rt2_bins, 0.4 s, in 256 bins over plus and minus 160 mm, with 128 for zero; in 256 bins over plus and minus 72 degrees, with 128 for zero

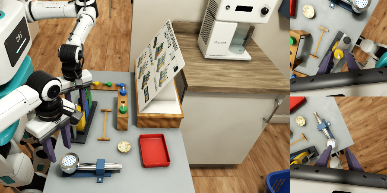R 315 -321 1013, 0 0 -100, -59 -81 0, 50. L 329 -75 954, 0 0 -100, -85 -52 0, 41. Base. Camera 481 -770 1638, 13 75 -65, 99 -8 10

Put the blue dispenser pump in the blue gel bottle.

0 128 128 128 128 128 128 154 137 135 170 128 128 133 174 128 128 128
